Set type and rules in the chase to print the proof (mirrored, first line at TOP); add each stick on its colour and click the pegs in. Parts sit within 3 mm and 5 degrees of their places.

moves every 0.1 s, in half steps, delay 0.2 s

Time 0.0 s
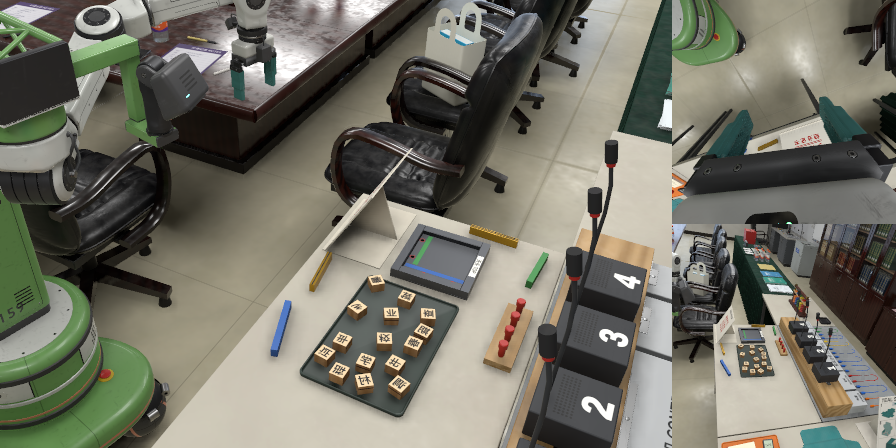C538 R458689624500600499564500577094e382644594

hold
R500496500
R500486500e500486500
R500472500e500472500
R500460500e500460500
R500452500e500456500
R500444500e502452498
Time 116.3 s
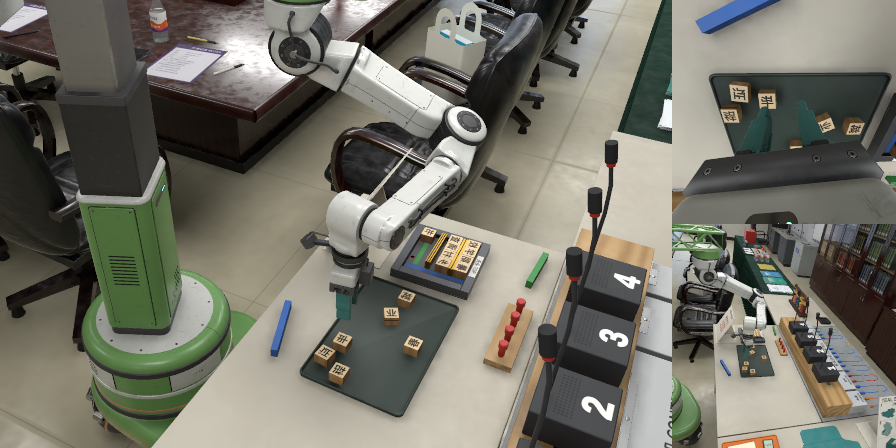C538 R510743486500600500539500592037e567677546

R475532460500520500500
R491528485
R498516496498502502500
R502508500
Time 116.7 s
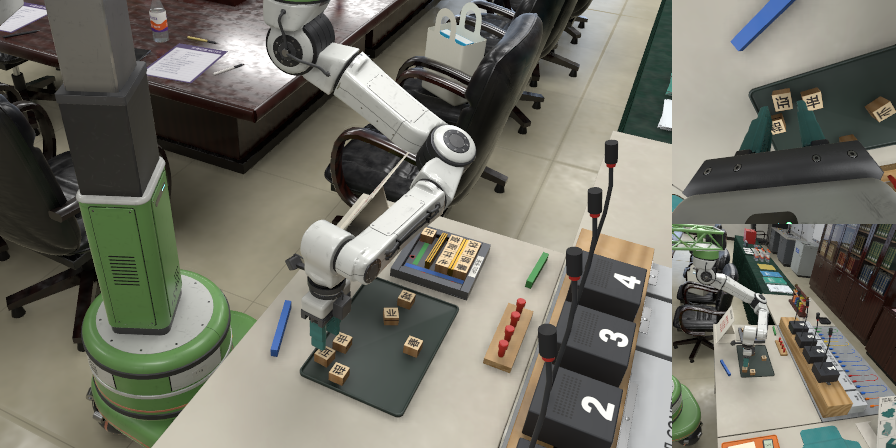C538 R503749476500600501556499583037e560678534

R502504500
hold
hold
hold
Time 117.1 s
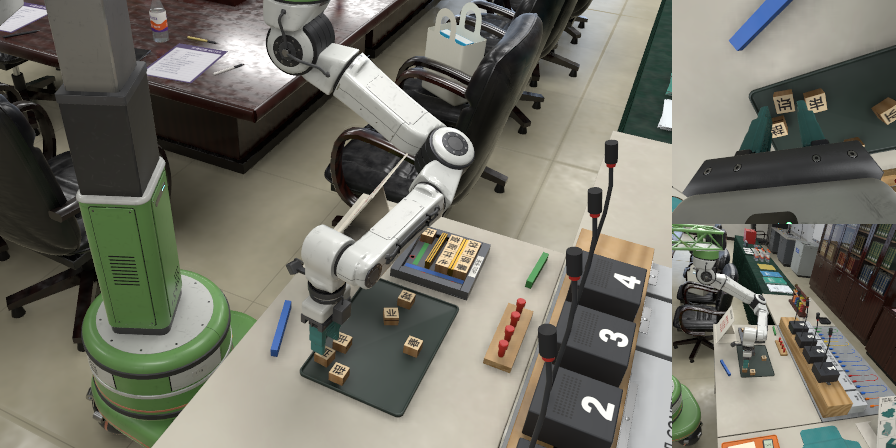C538 R503750475499600500556500583037e560679535

R500514502
R498530502
R498536500
R498532500e492510497
R500524500
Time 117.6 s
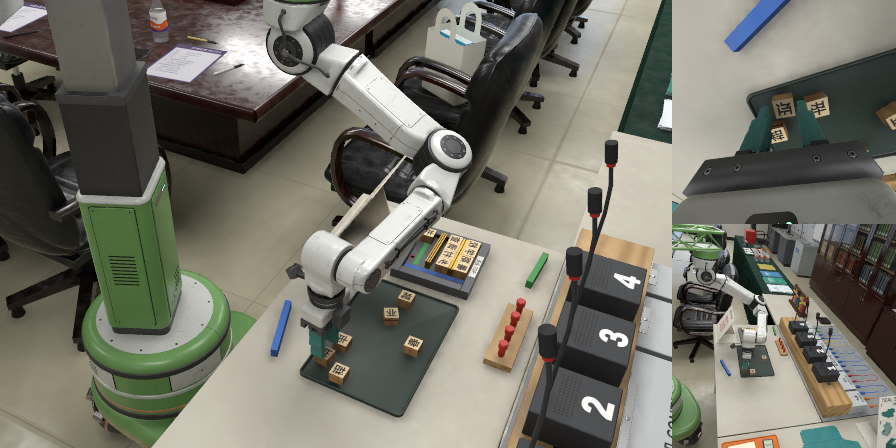C538 R503755475499600500556500583037e559682535

R500514500
hold
hold
R500500500500500500486
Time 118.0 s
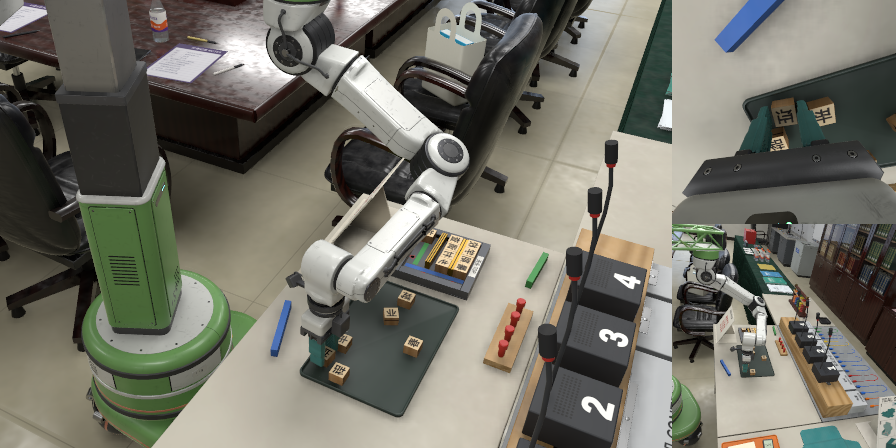C538 R503759476499600500556500583037e558682535

hold
hold
R500498500
hold
hold
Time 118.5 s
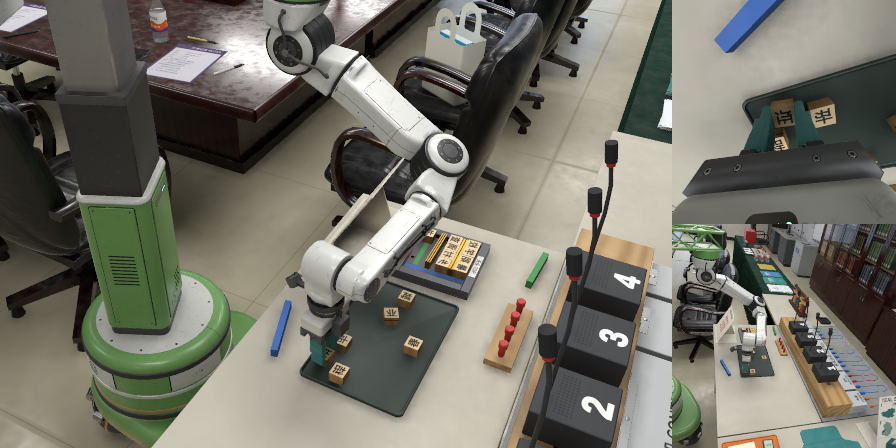C538 R503759476499600500556500583029e558683535

hold
R500500500500500500490
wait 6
R500474500
R502448504500496498500
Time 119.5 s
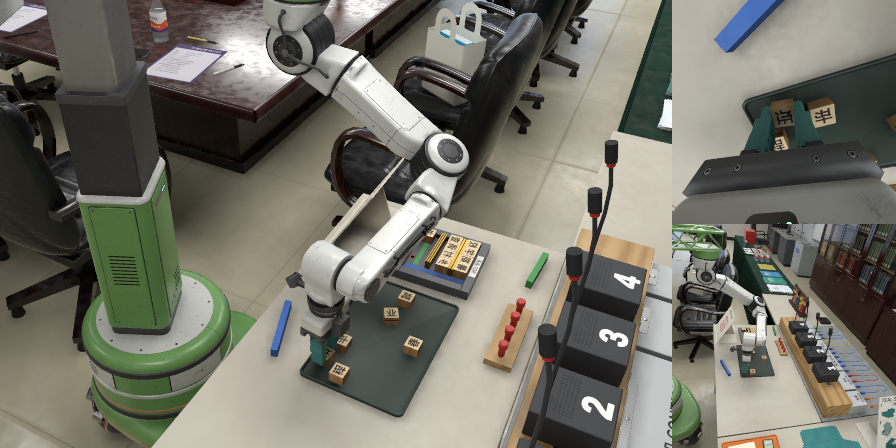C538 R503758476499600500556500583029e558683535

R516428523500486498500e529470520
R535426550500472500500e543470551
R553448580500456502500e548486589
R565480599502444500500e544504619
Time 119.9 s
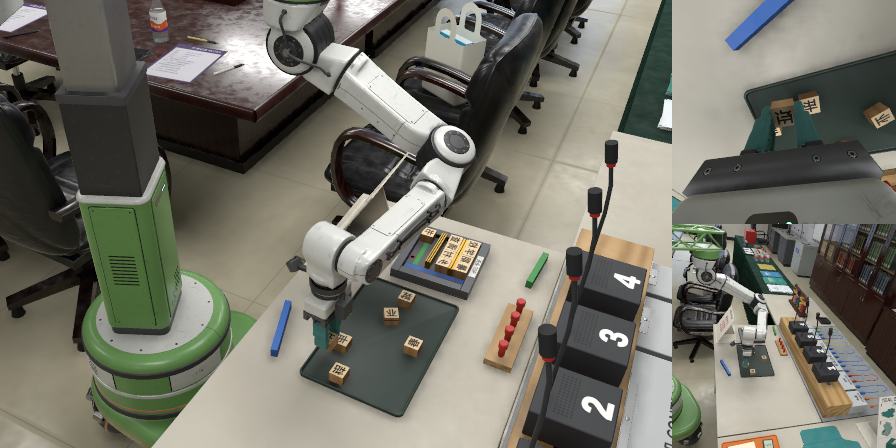C538 R507745481500600499547501588029e564677540

R571496607502440500500e537508639
R573500609502440500500e524506648
R573500609502440500500e512502653
R573500609500438500500e500494654
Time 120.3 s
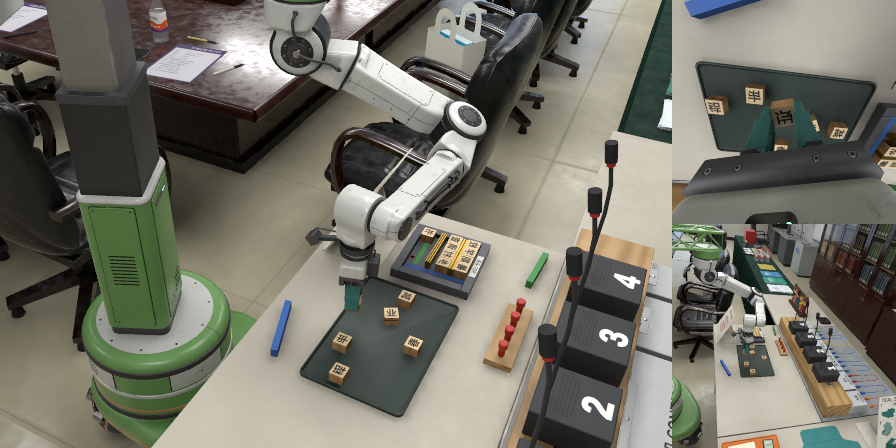C538 R521743502500600499507501600029e571678569

R571500607500438500500
R571500607502440500500
R571500607502440500500e460482648
R573500607502440500500e450476643
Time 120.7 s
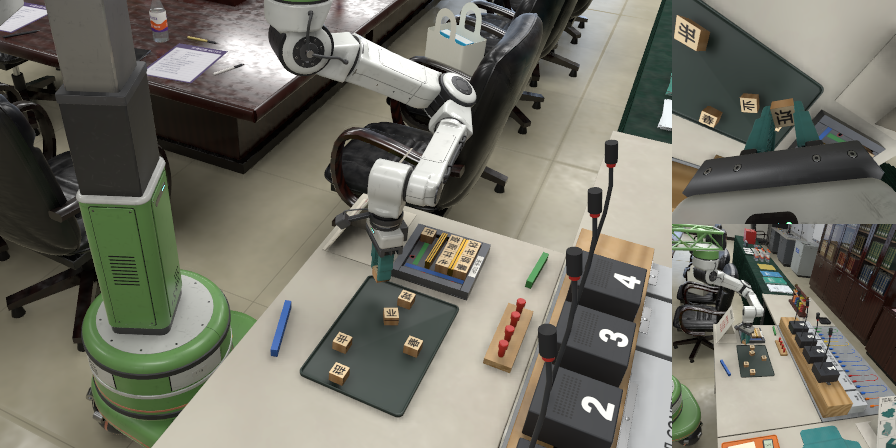C538 R537743526500600499462501593029e568677602

R573498607500440500500e437476634
R573500607500440500500e428478623
R569504603502442500500e429480601
R564510593502446500500e432488580
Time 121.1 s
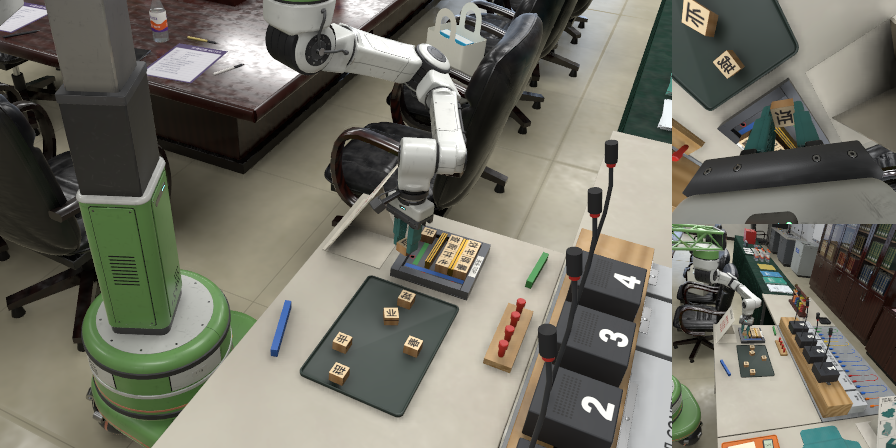C538 R552743549500600499426500567029e555672631

R546520565500462498500e450496551
R526528538500480498500
R509526515500492500500
R502516502
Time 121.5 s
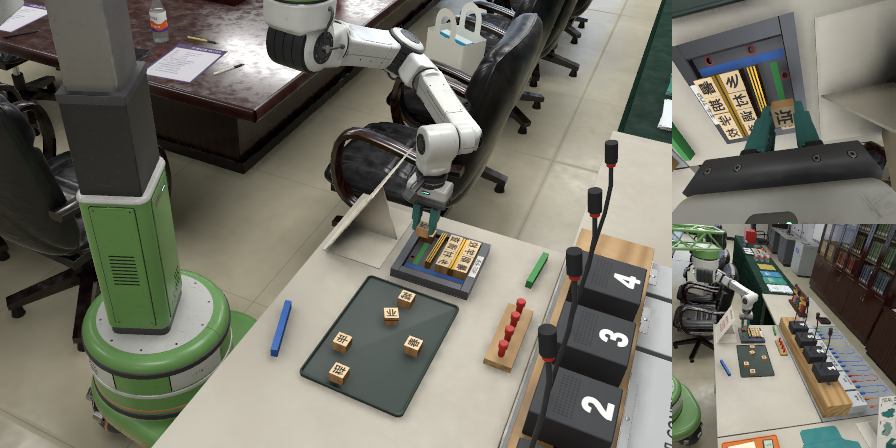C538 R562747564500600500410500544029e544671643

R500508500
hold
hold
hold
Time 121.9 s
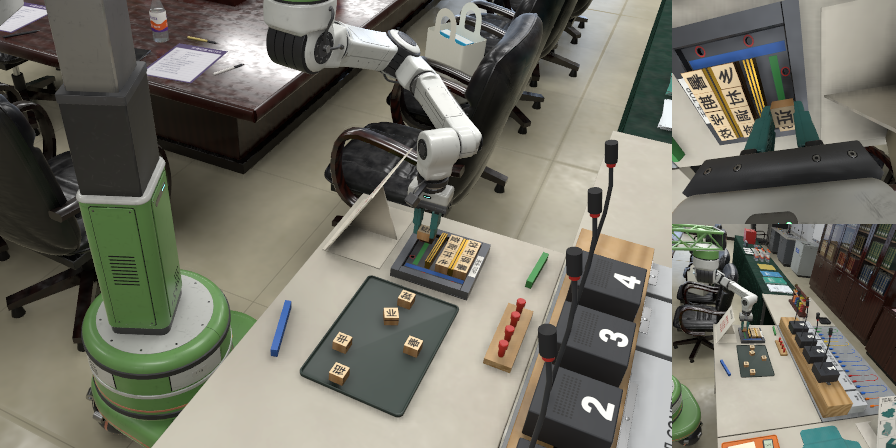C538 R562749564500600499409500542029e543672643

R498510498
R498522498
R498528498
R500528500
R502522502
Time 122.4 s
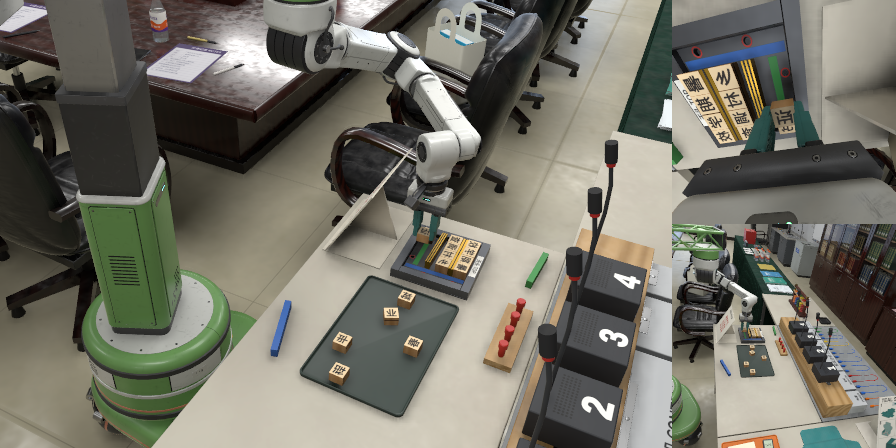C538 R562753564500600499409500542029e543674642

R502512504
R500506502
R500504502
hold
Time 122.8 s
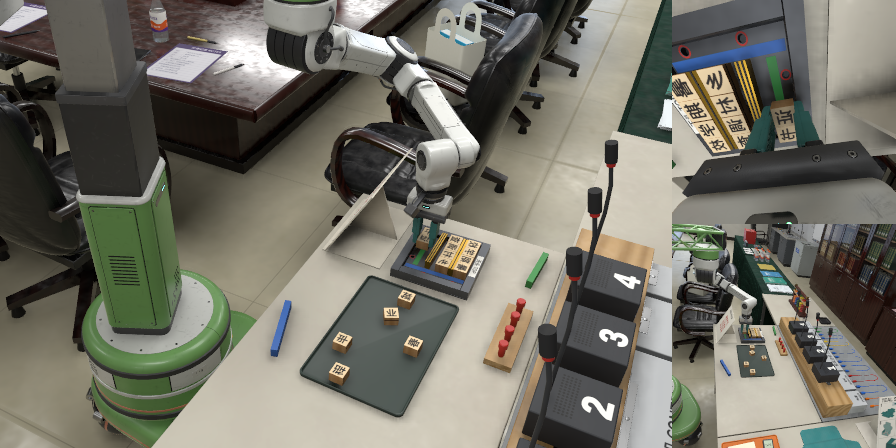C538 R562756564500600500409500543029e542676642

hold
hold
R500500500500500500510
R500500500500500500504
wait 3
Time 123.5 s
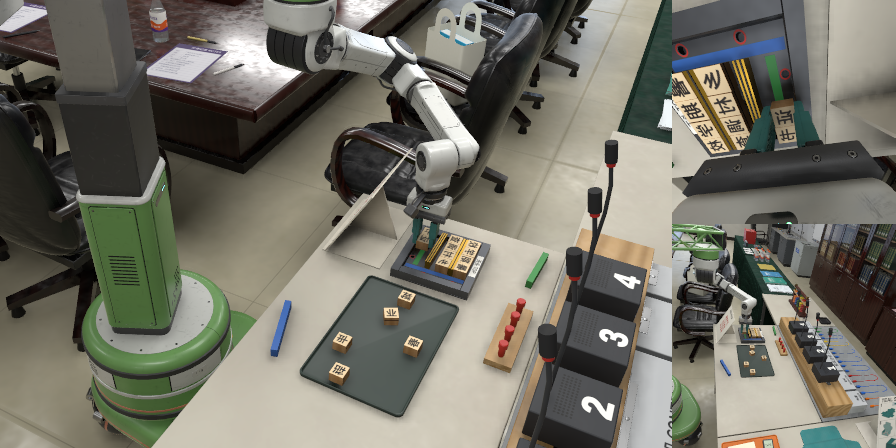C538 R562757565500600499409500543029e542676642

hold
hold
hold
R500474500
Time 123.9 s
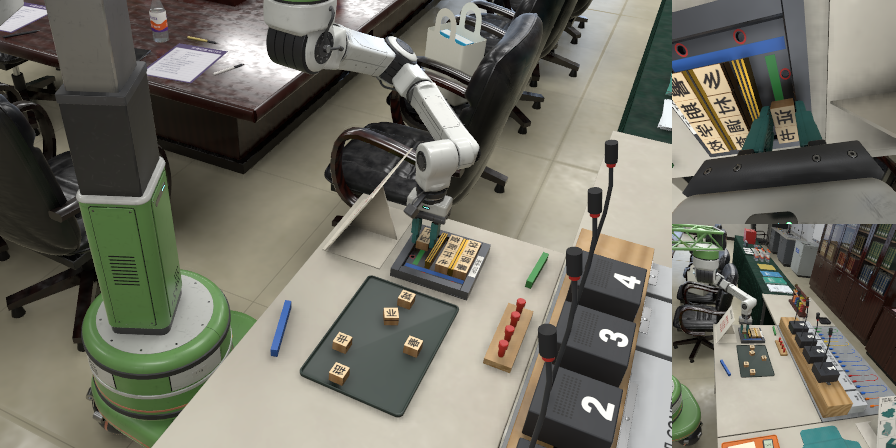C538 R562757565500600499409500543033e542676642

R496448494502502500500e516472503
R486434467502518500500e539468483
R474438434500536500506e561476454
R462458405500550500500e577494423
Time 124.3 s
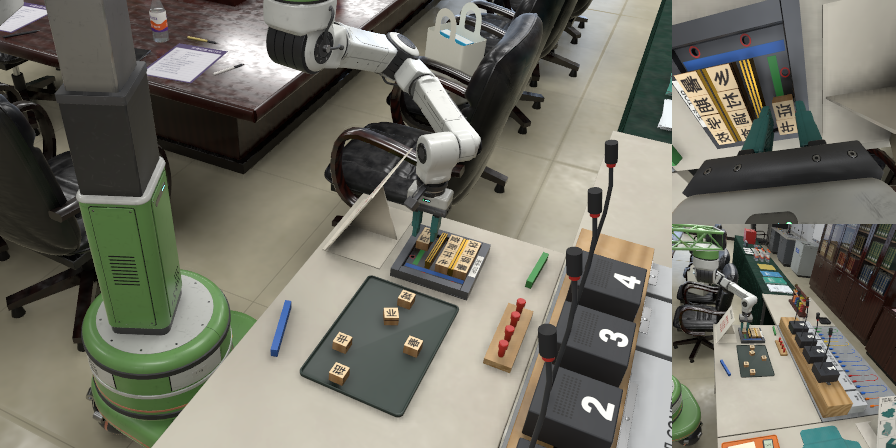C538 R561748562500600500412500547033e545672641

R455482389500558500500e583508393
R452498380500562500500e579514375
R452500380500564500500e569512364
R452500380500564500500e558510360
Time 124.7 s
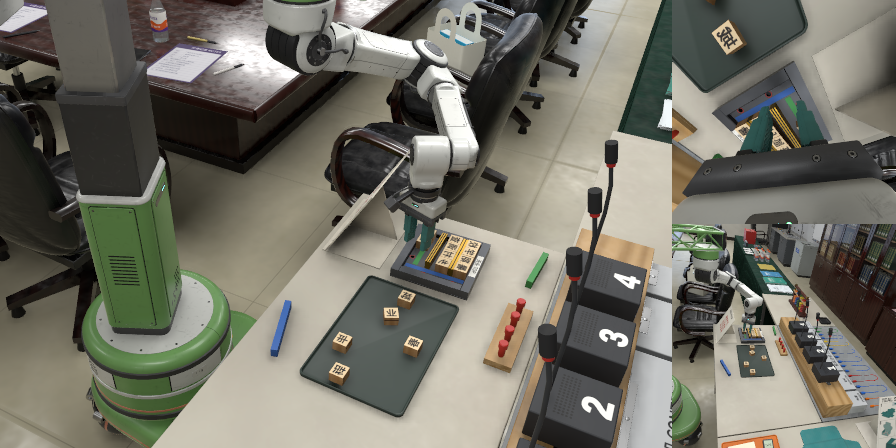C538 R552743539500600500438500578039e562672621

R452500380498562500500e544508357
R456506387498560500500e531504362
R459514397500554500500e516506375
R471524428500538500500e504510414
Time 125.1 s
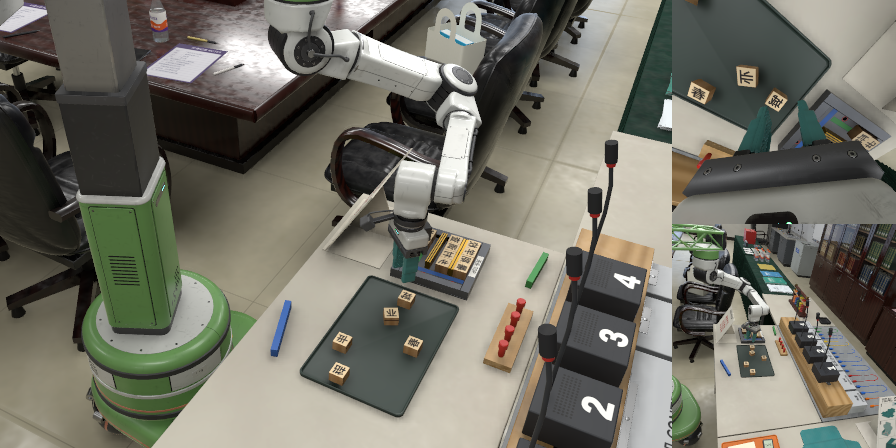C538 R543743514500600500479500598039e573674590

R483530461498520500500
R495526488498508500500
R500516496
R500508500
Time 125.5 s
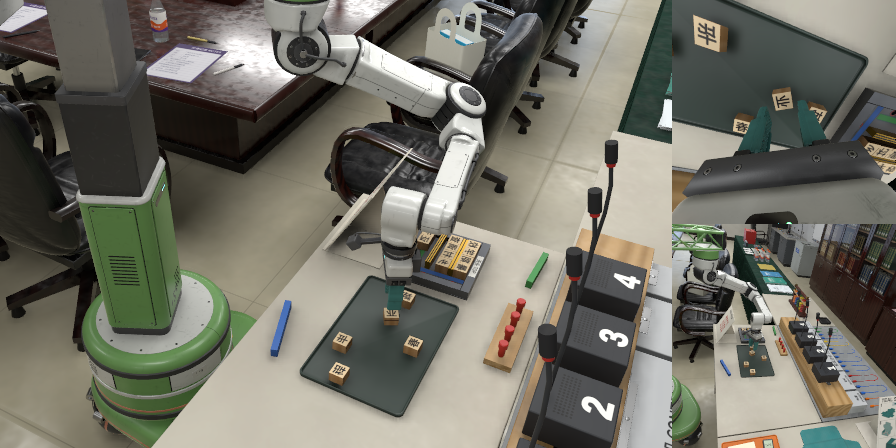C538 R538749504500600500498500600039e573676578

hold
hold
R500500500
hold
hold
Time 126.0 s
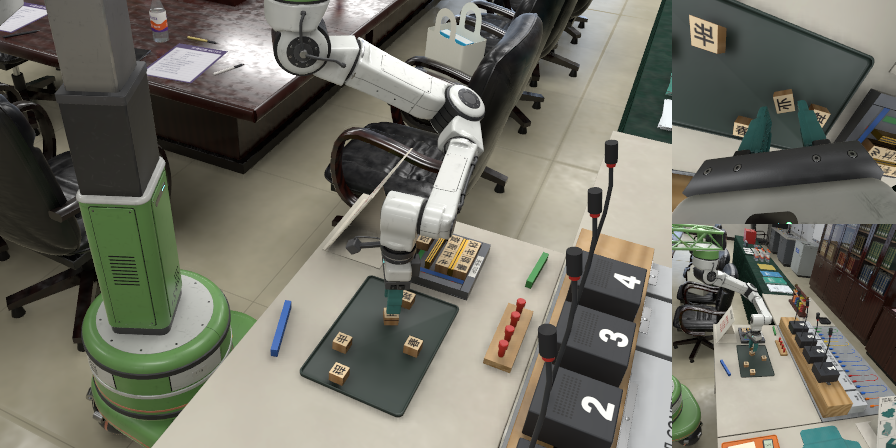C538 R538750504500600500498500600039e572677578

R500514500
R500530500
R500536500
R500532500
R500524500e498506498
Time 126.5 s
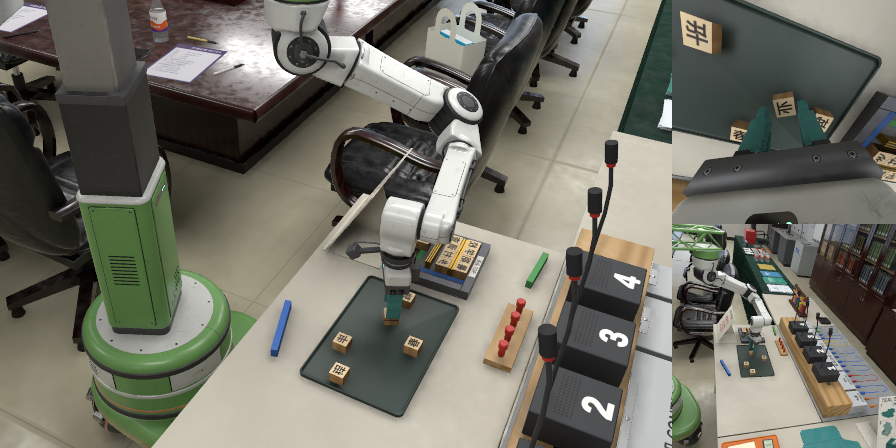C538 R538755504500600500498500600039e571680578

R500514500
hold
hold
R500500500500500500484
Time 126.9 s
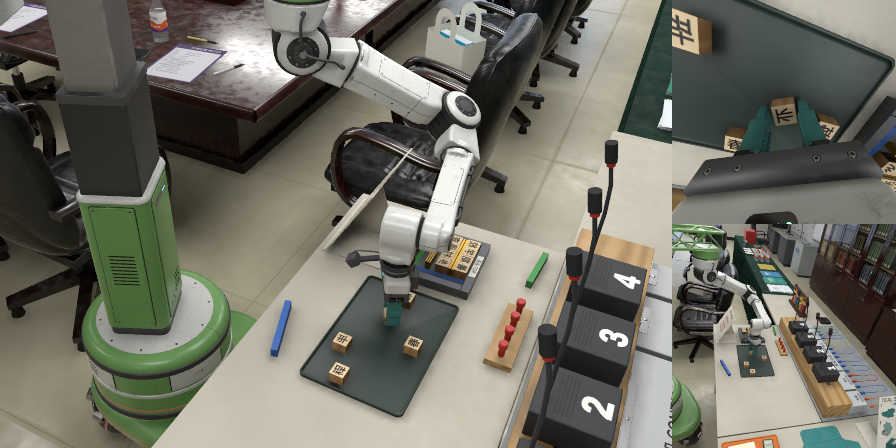C538 R538759504500600500498500600039e571681577

hold
hold
hold
hold
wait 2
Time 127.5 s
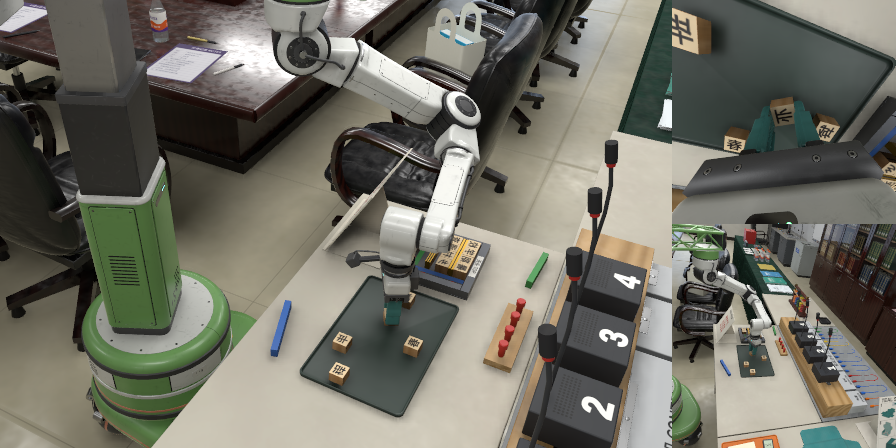C538 R539759504500600500498500600029e571681577

R500498500500500500490
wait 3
R500476500
R500450502500504500500
R509430521500522500500
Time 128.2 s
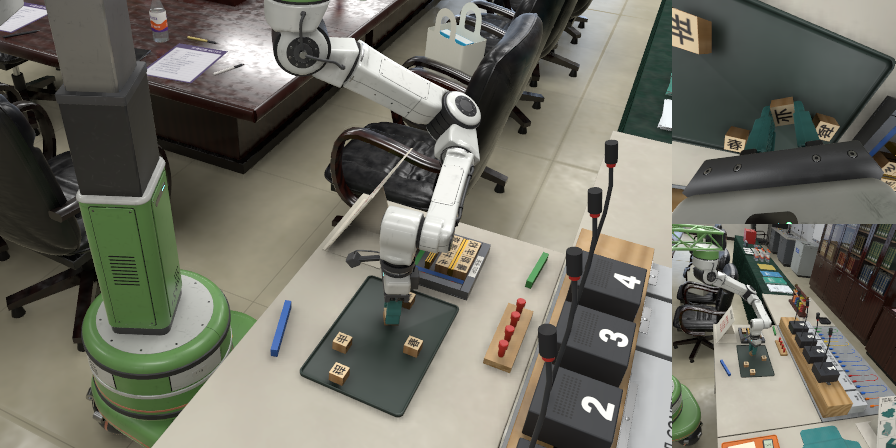C538 R539758504500600500498500600029e571680578

R519424541500544500500e526432534
R528448562500568500500e524424556
R533478576502584500500e517428569
R536496585502594502500e509434579
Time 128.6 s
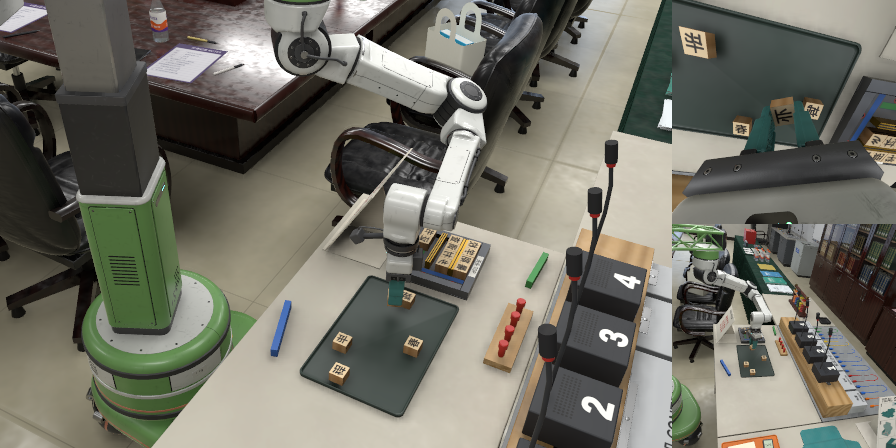C538 R541744509501600499521501598029e576667585

R538498589500598502500e501430578
R538500591500600502500e497426580
R536500593500600500500e491424572
R532498592500600500500
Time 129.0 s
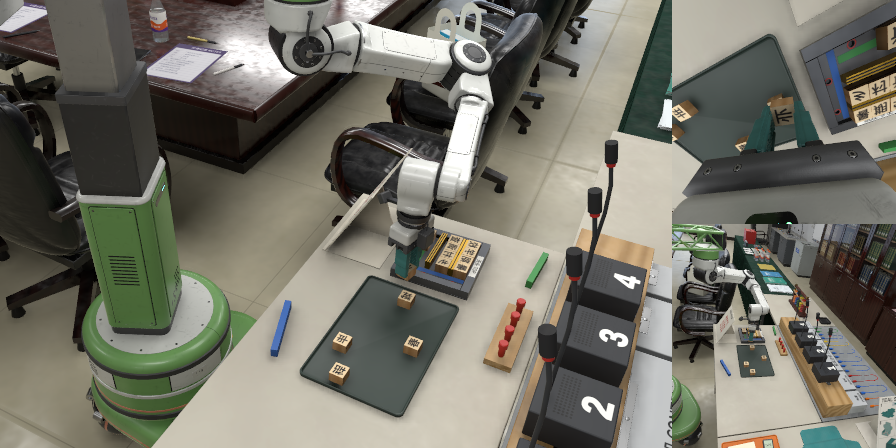C538 R549743527500600499578501562029e576652602

R530498592500600500500
R528502588500594500500
R525506578500584500500e481442539
R516516553500560500500e489470521
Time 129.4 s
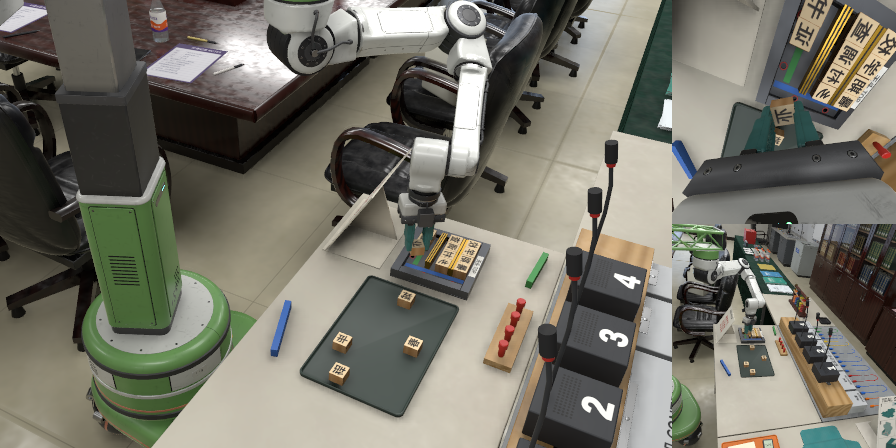C538 R556743547500600500600500494029e572638616

R510524529502534500500e495500510
R503524512502514500500e502510500
R502516504500504500500e502508496
R500508500e500514506
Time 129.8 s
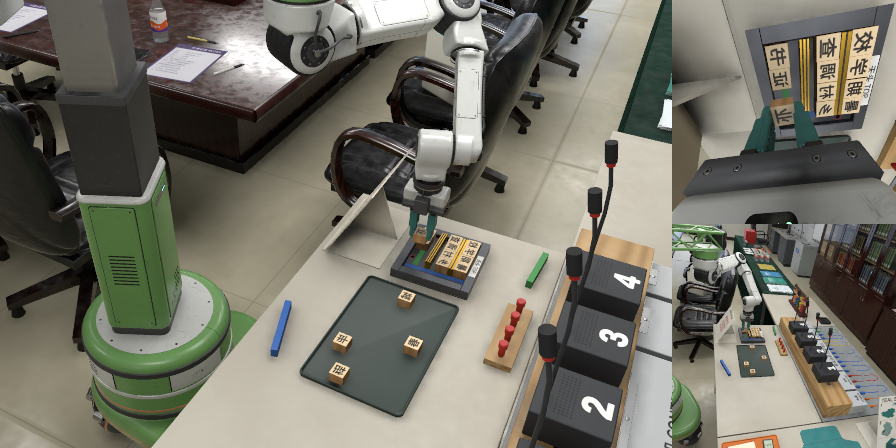C538 R559747557500600500591500458029e571635619

R498508498e495522512
Re493518518
R500502500
Re495510510
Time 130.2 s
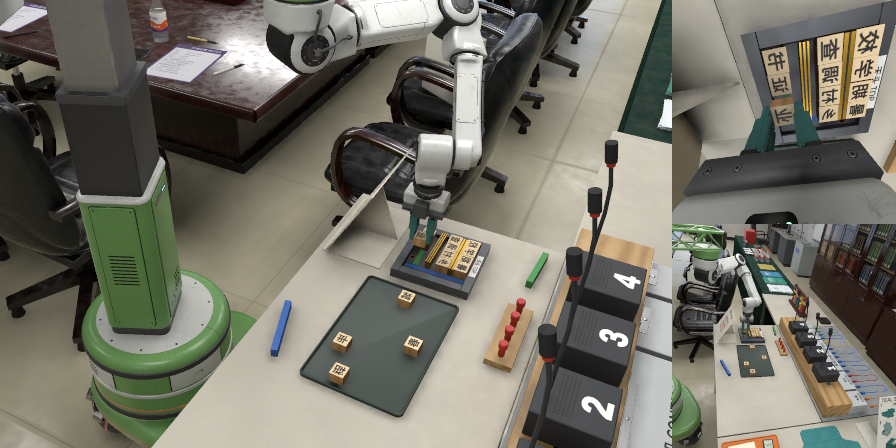C538 R559749557500600500590500457029e570638621

hold
hold
hold
R500510498
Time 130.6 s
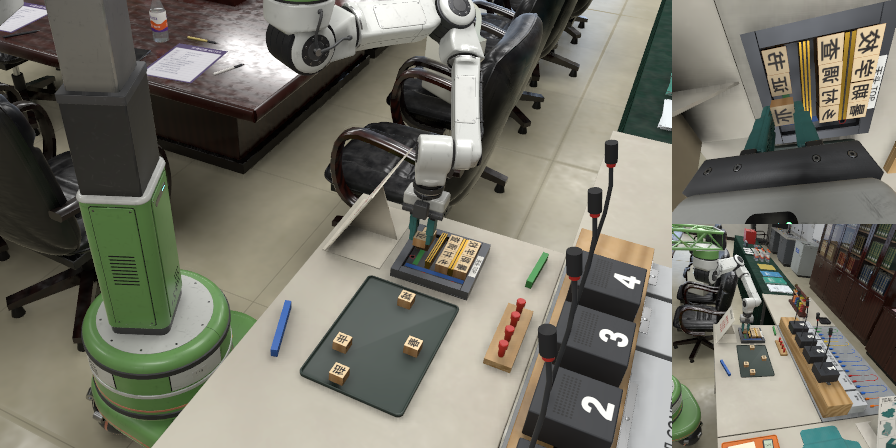C538 R559749557500600500591500458029e569640622

R500522498
R498528498
R498528500
R500520502
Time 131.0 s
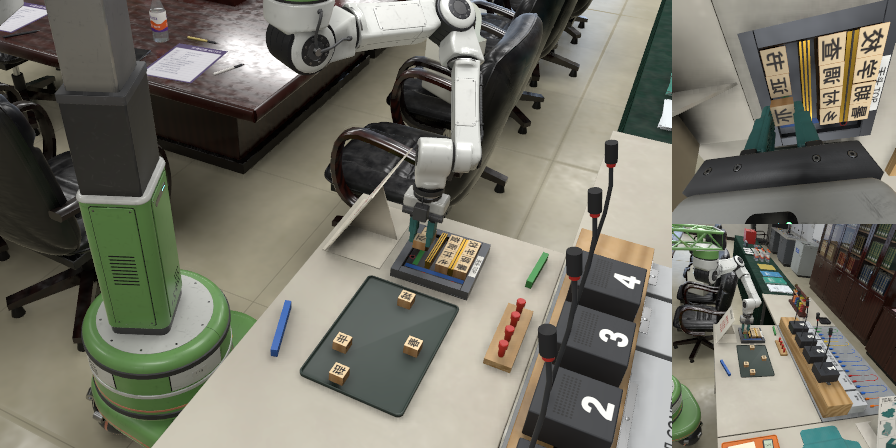C538 R559752557500600500591501458029e569643621

R502512502
R502506502
R502504502
hold
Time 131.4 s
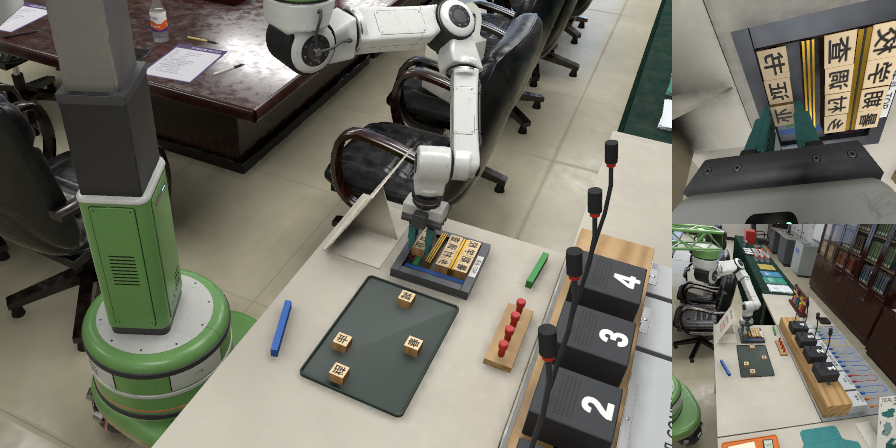C538 R559756557500600500591500458029e569646621

R500500500
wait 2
R500498500500502500510
R500498500500502500504
R500500500500500500500
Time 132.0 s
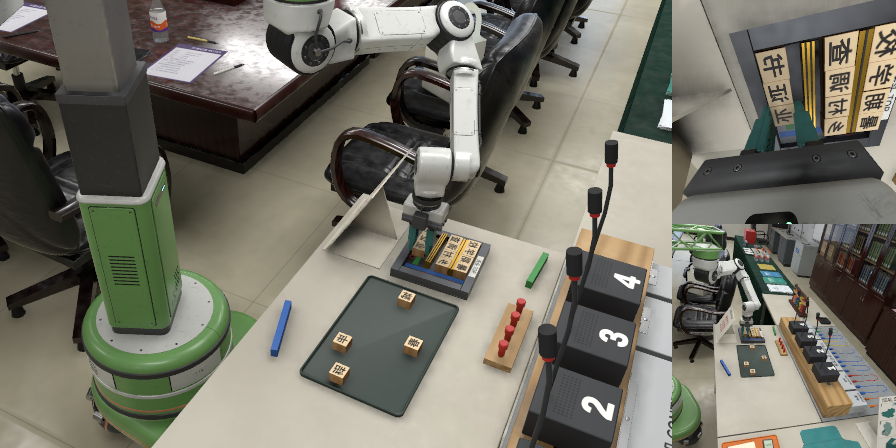C538 R559757557500600500591500458029e569646621

hold
R500500500
hold
hold
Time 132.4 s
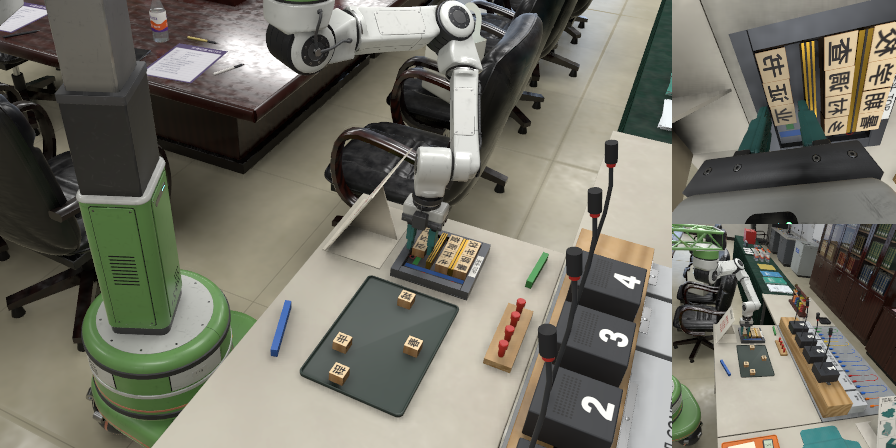C538 R559757557500600500590500457037e569646621

hold
hold
R500470500
R497442492
R477434458
